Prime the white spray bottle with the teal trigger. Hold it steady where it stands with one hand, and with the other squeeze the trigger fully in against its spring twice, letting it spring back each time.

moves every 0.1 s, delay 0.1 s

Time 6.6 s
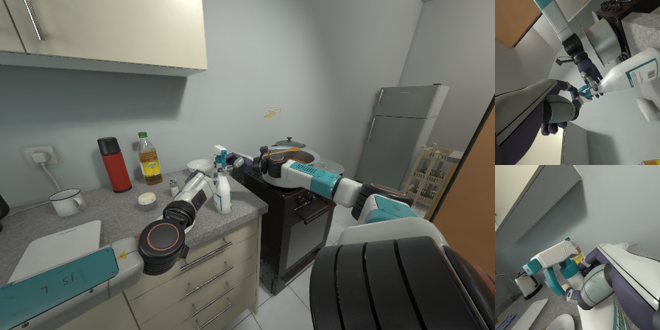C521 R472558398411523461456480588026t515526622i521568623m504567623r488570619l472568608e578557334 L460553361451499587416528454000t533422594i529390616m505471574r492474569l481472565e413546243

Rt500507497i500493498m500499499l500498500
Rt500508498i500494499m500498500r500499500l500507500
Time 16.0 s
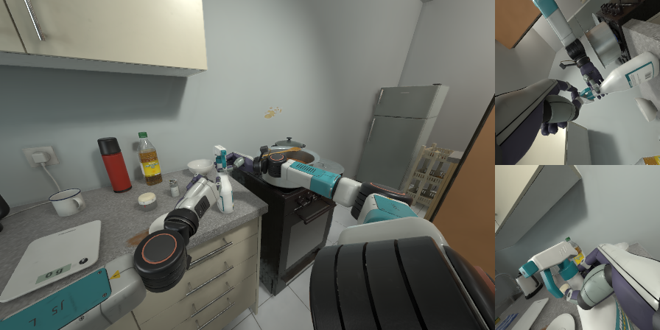C521 R472558398411523460456480587024t515524623i521564623m505562622r487566619l472568608e578557334 L463554353450499587417528452000t533422594i529390616m505471574r492474569l481472565e412558238

R500499499t499497500i500504500m500504500r500505500l500504500 L500499498
R501499498t500494500i500509500m500509501r500508500l500509499
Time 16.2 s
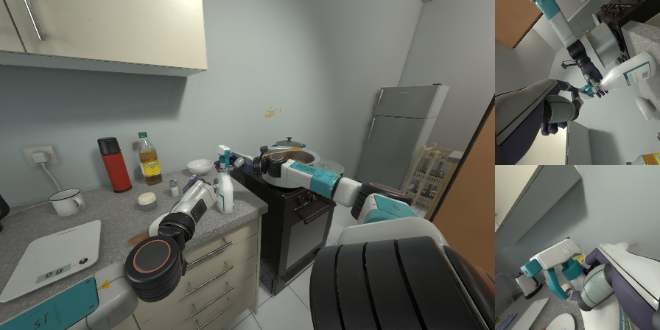C521 R472558398411523460456480587024t515524622i521564623m504563622r487567619l472570608e578557334 L462554351450499587417527452000t533422594i529390616m505471574r492474569l481472565e411558237

R502499499t500493500i500512500m500512501r500510500l500514498
R504499501t500491500i500513500m500514501r500511500l501511498
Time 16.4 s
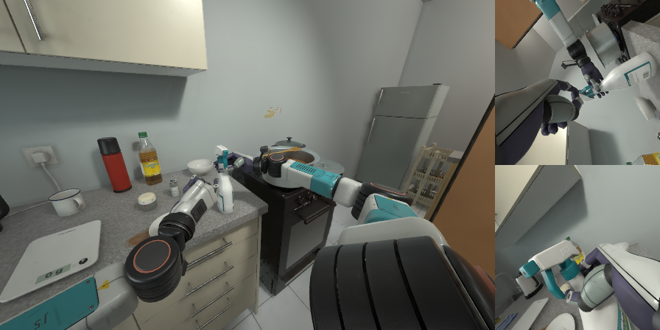C521 R472558397411523460456480587031t515521622i521568623m504566622r487571619l472573608e578557334 L462554351450499587417527452000t533422594i529390616m505471574r492474569l481472565e411558237

R509499503t500493500i500510500m500511501r500509500l500512497
R516499506t500496500m500507500l500507498
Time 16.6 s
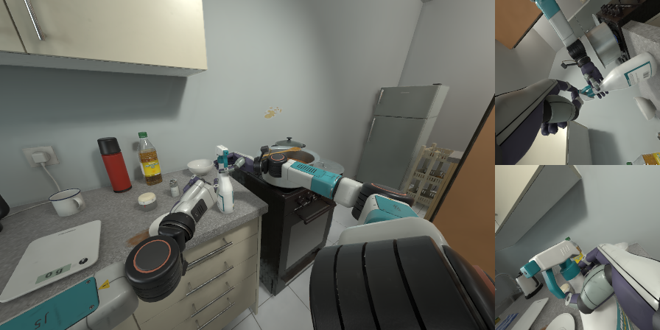C521 R473558398411523460456480587044t515517622i521576623m504575623r487577619l472582606e579557334 L462554351450499586417527452000t533422594i529390616m505471574r492474569l481472565e411558237

R523498510
R528496512l500501500
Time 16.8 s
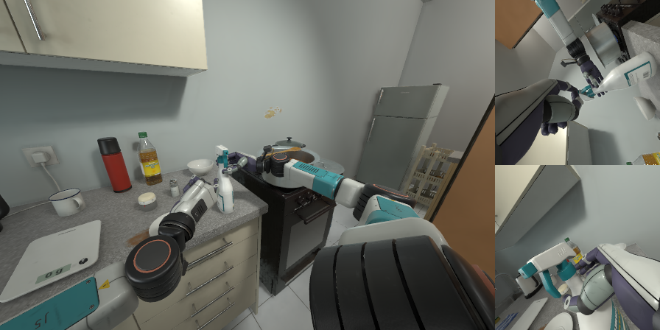C521 R476558399411523460456480587053t515513622i521581623m504581623r487582619l472588605e579558333 L462554351450499586417527452000t533422594i529390616m505471574r492474569l481472565e411558237

R530495513l500499500
R527495512l500498501
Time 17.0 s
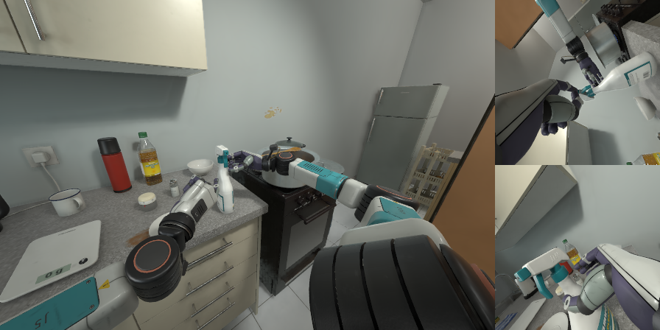C521 R482557402411523460456480587054t515513622i521582623m504582623r487583619l472589604e580558332 L462554351450499586417527452000t533422594i529390616m505471574r492474569l481472565e411558237

R522495509l500497501
R515496506
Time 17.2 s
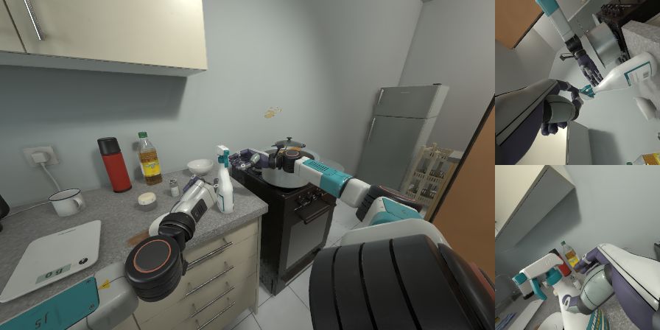C521 R488556404411523460456480587054t515513622i521582623m504582623r487583619l472588605e581558331 L462554351450499587417527452000t533422594i529390616m505471574r492474569l481472565e411558237

R508497503l500497501
R503499501
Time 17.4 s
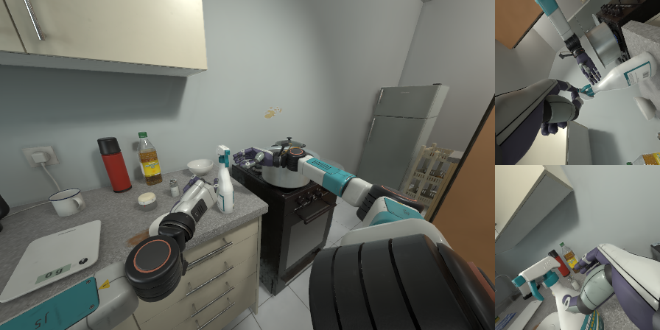C521 R492555406411523460456480587054t515513622i521582623m504582623r487583619l472586605e581558331 L462554351450499587417527452000t533422594i529390616m505471574r492474569l481472565e411558237

hold
hold
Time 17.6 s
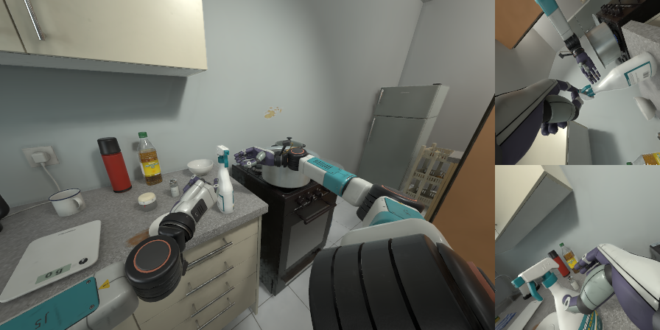C521 R493555406411523460456480587054t515513622i521582623m504582623r487583619l472585606e581558331 L462554351450499586417527452000t533422594i529390616m505471574r492474569l481472565e411558237

hold
hold
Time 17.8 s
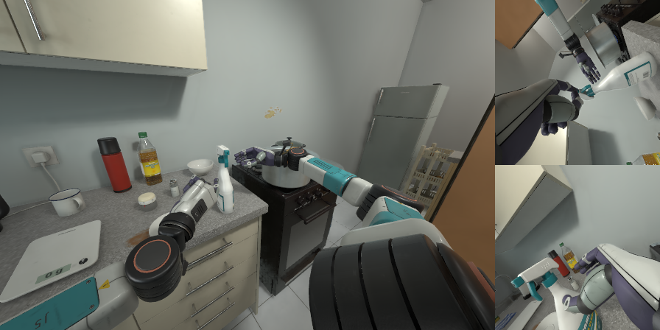C521 R493555406411523460456480587054t515513622i521582623m504582623r487583619l472584606e581558331 L462554351450499586417527452000t533422594i529390616m505471574r492474569l481472565e411558237

hold
hold
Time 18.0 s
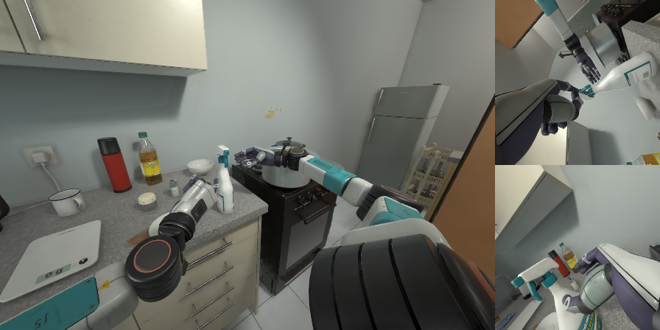C521 R493555406411523460456480587054t515513622i521582623m504582623r487583619l472584606e581558331 L462554351450499586417527452000t533422594i529390616m505471574r492474569l481472565e411558237

hold
hold
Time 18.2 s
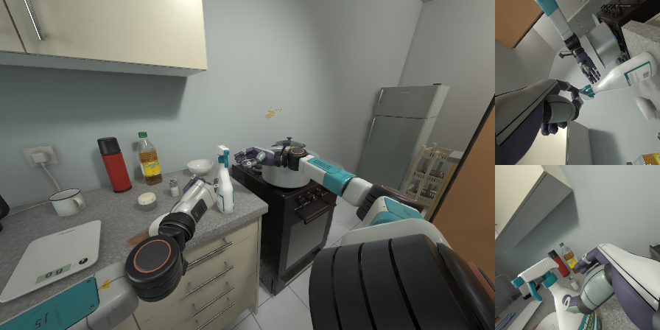C521 R493555406411523460456480587054t515513622i521582623m504582623r487583619l472584606e581558331 L462554351450499586417527452000t533422594i529390616m505471574r492474569l481472565e411558237

hold
hold
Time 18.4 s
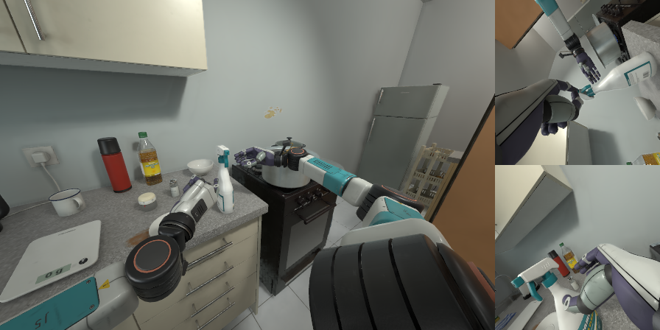C521 R493555406411523460456480587054t515513622i521582623m504582623r487583619l472584606e581558331 L462554351450499586417527452000t533422594i529390616m505471574r492474569l481472565e411558237

hold
hold
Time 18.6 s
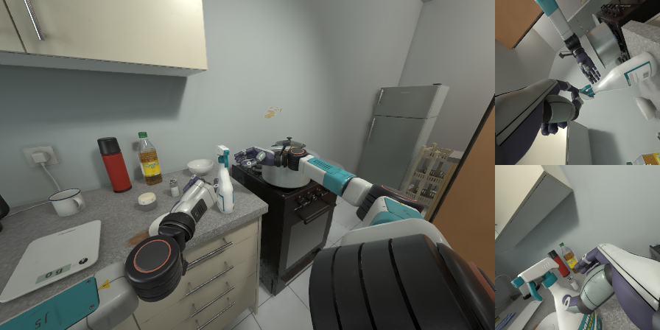C521 R493555406411523460456480587054t515513622i521582623m504582623r487583619l472584606e581558331 L462554351450499586417527452000t533422594i529390616m505471574r492474569l481472565e411558237

hold
hold
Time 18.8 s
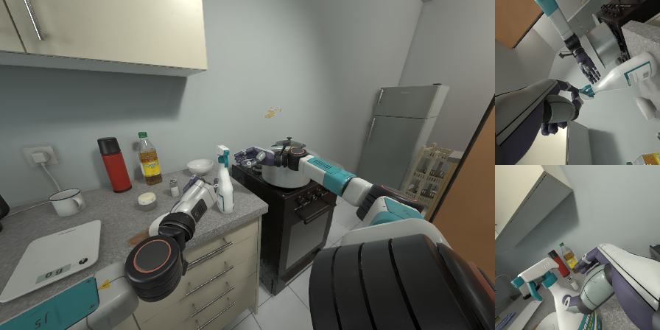C521 R493555406411523460456480587054t515513622i521582623m504582623r487583619l472584606e581558331 L462554351450499586417527452000t533422594i529390616m505471574r492474569l481472565e411558237

hold
hold
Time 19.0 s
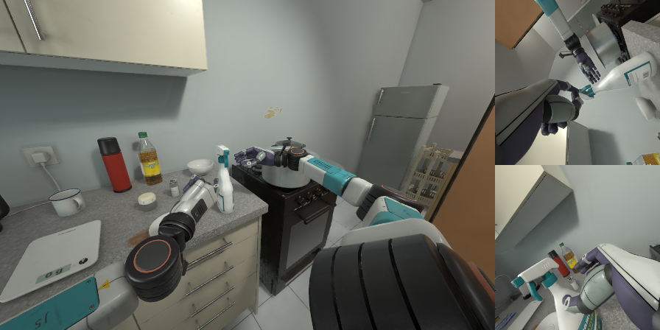C521 R493555406411523460456480587054t515513622i521582623m504582623r487583619l472584606e581558331 L462554351450499586417527452000t533422594i529390616m505471574r492474569l481472565e411558237

done
